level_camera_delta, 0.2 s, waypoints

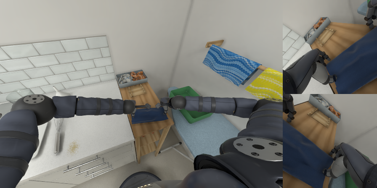R 155 584 420, 0 100 0, -19 0 98, 37, tips 15 11 124, 15 82 126, 6 44 75, -10 40 67, -21 39 59. L -56 584 396, 0 100 0, 5 0 -100, 36, tips 15 -12 124, 15 -83 125, 6 -44 74, -10 -40 66, -22 -39 60. Base. Head -20 46. Camera 1511, 0 72 70, 100 0 0

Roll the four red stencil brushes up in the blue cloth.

R500503500500500500501t500500500i500500500m500500500r500500499l500500500 L500501500500501500501t500500500i500501500m500500500r500500500l500500499 B500500501
